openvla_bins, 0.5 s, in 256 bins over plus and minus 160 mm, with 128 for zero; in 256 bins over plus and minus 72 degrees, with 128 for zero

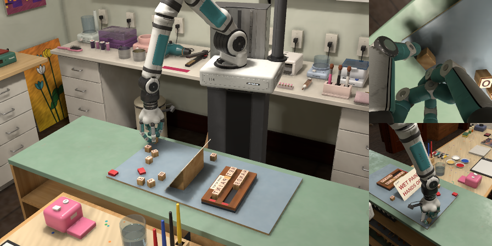R -134 66 1817, 3 89 46, -47 42 -78, 29, tips 0 -36 147, -14 4 118, 10 13 146, -9 13 146, 20 7 91. Base. Camera 927, -4 -89 -46

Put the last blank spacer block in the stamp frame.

128 128 128 128 128 128 28 128 136 129 128 128 128 125 126 128 130 126 128 128 128 128 128 128 128
